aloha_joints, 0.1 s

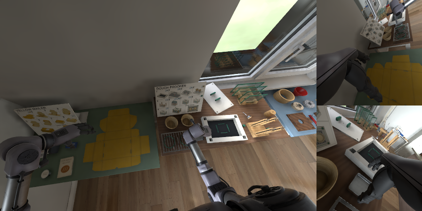R joints -13 4 94 -33 -86 99, 309 -401 956, 1 0 -100, -8 -100 0, 87, tips 15 -4 124, 25 98 125, 5 97 125, -11 40 66, -27 37 60. L joints 6 51 121 78 -82 -31, 435 339 1214, 0 0 -100, -50 87 0, 96, tips 15 12 123, 26 -105 124, 5 -106 125, -16 -106 122, -40 -102 103. Torso joints 709. Base. Head -17 63. Camera 220 -19 1802, 43 -13 -89, -30 -95 0
[0.096, 0.891, 2.107, 1.358, -1.436, -0.549, 1.00, 0.015, 0.012, 0.123, 0.026, -0.105, 0.124, 0.005, -0.106, 0.125, -0.016, -0.106, 0.122, -0.040, -0.102, 0.103, -0.221, 0.067, 1.641, -0.577, -1.495, 1.729, 0.91, 0.015, -0.004, 0.124, 0.025, 0.098, 0.125, 0.005, 0.097, 0.125, -0.011, 0.040, 0.066, -0.027, 0.037, 0.060, 0.709, 0.000, 0.000, 0.000, -0.301, 1.100]

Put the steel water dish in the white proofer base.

[0.097, 0.890, 2.106, 1.357, -1.437, -0.550, 1.00, 0.015, 0.012, 0.123, 0.026, -0.105, 0.124, 0.005, -0.106, 0.125, -0.016, -0.106, 0.122, -0.040, -0.102, 0.103, -0.220, 0.061, 1.533, -0.579, -1.450, 1.847, 0.91, 0.015, -0.005, 0.124, 0.025, 0.098, 0.125, 0.005, 0.098, 0.125, -0.011, 0.040, 0.066, -0.027, 0.037, 0.060, 0.709, 0.000, 0.000, 0.000, -0.298, 1.100]
